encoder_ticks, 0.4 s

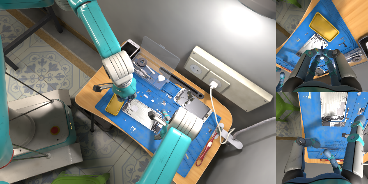R joints 104 59 -77 76 94 -85 48, 640 -271 80, 0 0 -100, 99 -14 0, 16, tips 0 -15 111, 93 0 111, 0 14 111, -95 0 110. L joints 121 18 -84 72 -86 78 -151, 543 -84 95, 10 -6 -99, -63 77 -11, 4, tips 0 8 123, 9 0 123, 0 -9 123, -10 0 123. Torso joints 43. Base. Camera 474 -329 785, 15 33 -93, 95 -30 5
3235,2722,1170,2916,3119,1083,2597,16,0,-15,111,93,0,111,0,14,111,-95,0,110,3425,2257,1092,2868,1065,2940,330,4,0,8,123,9,0,123,0,-9,123,-10,0,123,43,0,0,2048

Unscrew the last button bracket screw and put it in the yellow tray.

3235,2722,1170,2916,3119,1083,2597,16,0,-15,111,96,0,108,0,15,111,-96,0,108,3422,2255,1090,2868,1062,2937,331,0,0,0,119,-4,3,116,0,3,117,3,3,116,43,0,0,2048
